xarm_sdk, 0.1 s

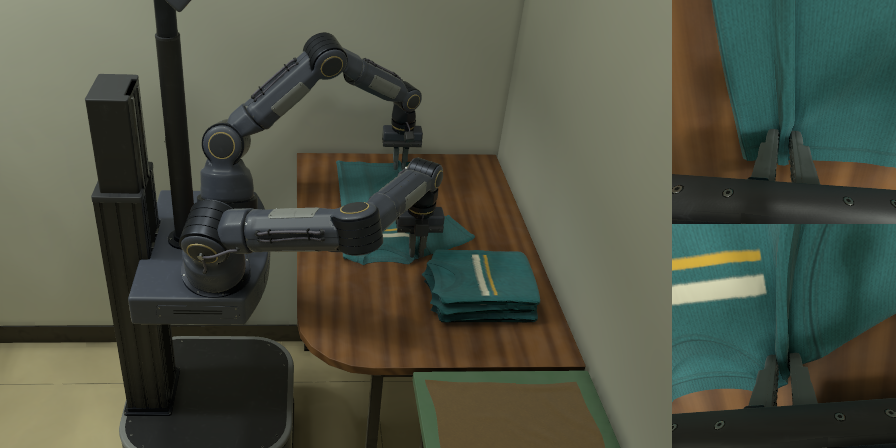R 546 -39 14, 1 0 -100, 100 0 1, 12. L 543 387 15, 0 3 -100, -100 1 0, 11. Base. Camera 267 -1585 1163, 4 82 -57, 100 -3 3
right.set_servo_cartesian([545.9, -39.4, 14.3, 179.3, -0.1, 90.2])
right.set_gripper_position(91)
left.set_servo_cartesian([543.4, 387.0, 14.5, -179.8, 1.8, -90.4])
left.set_gripper_position(89)
base.move(0.0, 0.0, 0.0)

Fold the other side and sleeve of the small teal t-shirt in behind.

right.set_servo_cartesian([544.8, -39.1, 11.6, 179.5, 0.0, 90.1])
right.set_gripper_position(89)
left.set_servo_cartesian([542.2, 387.3, 11.7, -180.0, 1.9, -90.4])
left.set_gripper_position(87)
